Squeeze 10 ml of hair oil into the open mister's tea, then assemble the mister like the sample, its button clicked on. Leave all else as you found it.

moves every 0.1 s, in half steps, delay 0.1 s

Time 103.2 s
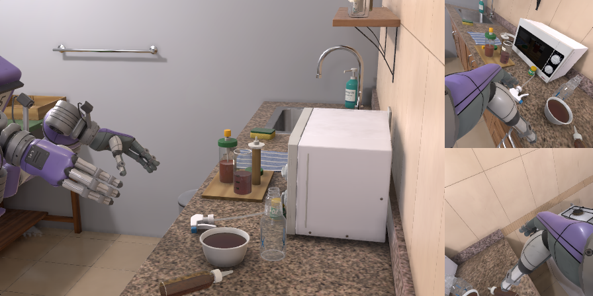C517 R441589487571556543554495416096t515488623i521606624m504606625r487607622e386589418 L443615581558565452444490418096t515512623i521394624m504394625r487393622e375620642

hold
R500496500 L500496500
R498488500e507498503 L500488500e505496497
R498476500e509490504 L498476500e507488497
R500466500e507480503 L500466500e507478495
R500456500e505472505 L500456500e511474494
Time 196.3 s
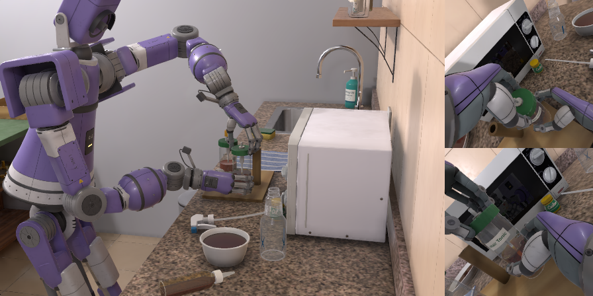C517 R511650655574521563565499424047t516512624i522573625m504575625r487577622e402645597 L510626654499600501427499568055t516488624i521417625m503418625r488424622e464553736

L502500500500566500500e501520506
L502498500500568498500e505546507
L500498502500570498500
L500500502498576500500
L500500500500590500500
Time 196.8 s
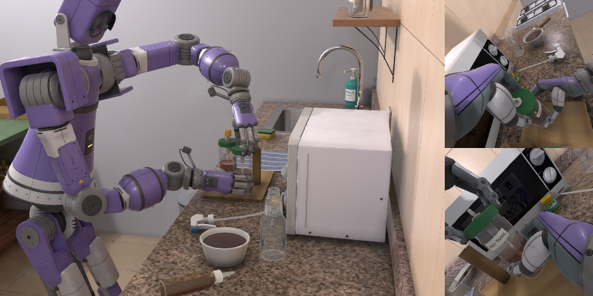C517 R512650655574521563565499424047t516512624i522573625m504575625r487577622e402645597 L510626655500600501479499598055t516488624i521417625m503418625r488424622e464560737

L500500500500604500500
L500500500500610500500e549520424
L500500500500614500500
L500498500500616500500e548506399
L500500500500608500500
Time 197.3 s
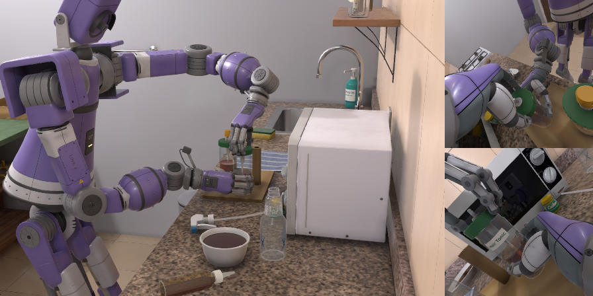C517 R512650655575521563565499424047t516512624i522573625m504575625r487577622e402645597 L510626655501600500568500573055t516488624i521417625m503418625r488424622e475567721

L502498500502590500500
L502498500502566498500
L500498502502538498500e506492467
hold
hold
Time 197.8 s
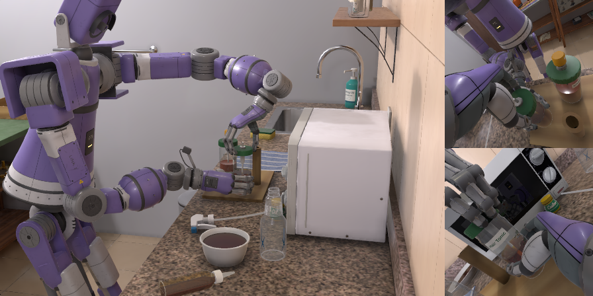C517 R512650655574521563565499424047t516512624i522573625m504575625r487577622e402645597 L510626655500600500598500521055t516488624i521417625m503419625r488424622e481568703

hold
Lt499486498i500509499m501506499
Lt499495500i500503500m500502500
Lt500501500i500499500m500499500
L500498500500494500500t500501500r500498500
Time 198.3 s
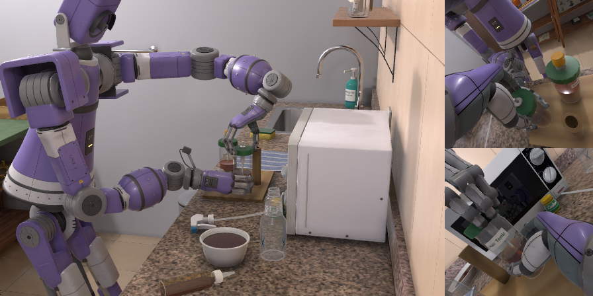C517 R512650655574521563565499424047t516512624i522573625m504575625r487577622e402645597 L510626655501600500598499521057t515490625i521417625m503418625r488424622e481568703

L500500500500474500500t500501500i500498500m500498500r500497500
L500500500500448500500t500502500i500498500m500498500r500496500
L500500502500420500500t500505500i500495500m500495500r500494500e480498572
L500500502500398500500t500506500i500495500m500494500r500488500
L498500500498388500500t500504500e456490601
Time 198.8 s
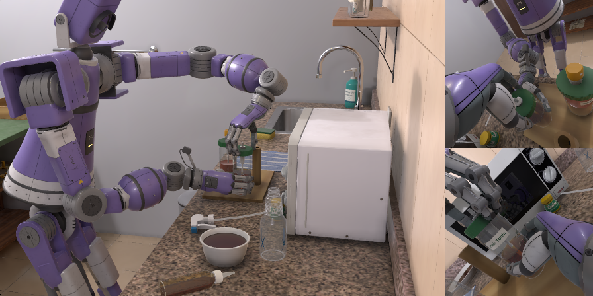C517 R511650655574521564565500424047t516512624i522573625m504575625r487577622e402645597 L510626655501600501579499561066t515494625i521413625m503414625r488418622e479568711

L498500500498388500500
L498498500498388500500e449478586
L498500500498392500500m501500500
L498500498498404500500e463460546
L498498498498418500500
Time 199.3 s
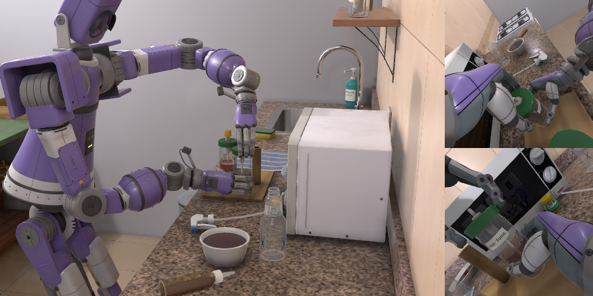C517 R511650655574521564565499424047t516512624i522573625m504575625r487577622e402646597 L510626655500600501491499600071t515497625i521410625m504410625r488409622e467564734

L500500498500428500500
L498500498500432500500e491478504
L498498498500434500500
L500500500498430500500
L502502498500426500500
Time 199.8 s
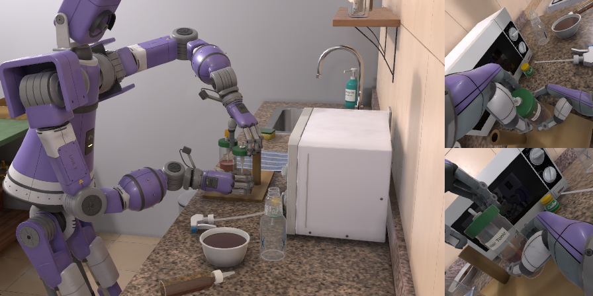C517 R511650655574521564565499424047t516512624i521573625m504575625r487577622e402645597 L510626655499600501433499574071t515497625i521410625m504410625r488409622e463555737

L502500498500414500500
L503498496500404498500
L503498496500396498500
L502500498500388500500e550490412
L502500500500386500500
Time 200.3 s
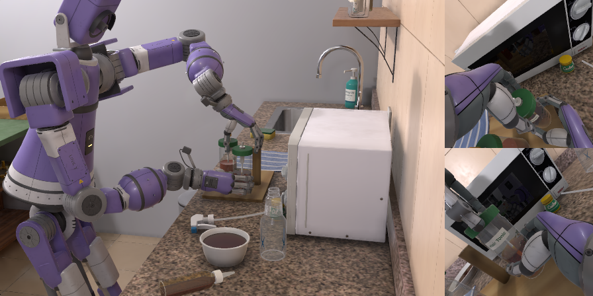C517 R511650655574521563565499424047t516512624i521573625m504575625r487577622e402645597 L510626654499600500400499499071t515497625i521410625m504410625r488409622e470556728

L502500500502390500500
L500502500502408500500e532508419
L500500500502432500500
L500500500502464500500
hold
